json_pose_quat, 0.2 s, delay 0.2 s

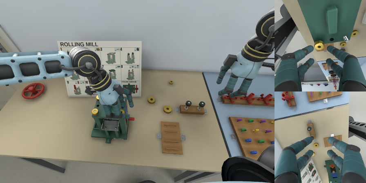R 331 -400 1129, 1 0 -100, -86 50 0, 36, tips 19 -26 131, 19 26 131, -19 26 131, -19 -26 131. L 380 -48 1064, -22 -36 -91, 85 -53 1, 30, tips 18 23 131, 19 -23 131, -19 -23 131, -19 23 131. Base. Camera 126 -22 1486, 60 -17 -78, -28 -96 0
{"right": {"position": [0.331, -0.400, 1.129], "rotation": [0.004, -0.499, 0.867, 0.000], "gripper": 0.036, "thumb": [0.019, -0.026, 0.131], "index": [0.019, 0.026, 0.131], "middle": [-0.019, 0.026, 0.131], "ring": [-0.019, -0.026, 0.131]}, "left": {"position": [0.380, -0.048, 1.064], "rotation": [0.107, 0.856, 0.471, -0.185], "gripper": 0.030, "thumb": [0.018, 0.023, 0.131], "index": [0.019, -0.023, 0.131], "middle": [-0.019, -0.023, 0.131], "ring": [-0.019, 0.023, 0.131]}, "base": [0.000, 0.000, 0.000]}

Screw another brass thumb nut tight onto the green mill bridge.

{"right": {"position": [0.331, -0.401, 1.129]}, "left": {"position": [0.393, -0.048, 1.059], "rotation": [0.194, 0.495, 0.839, -0.113], "ring": [-0.019, 0.023, 0.130]}}
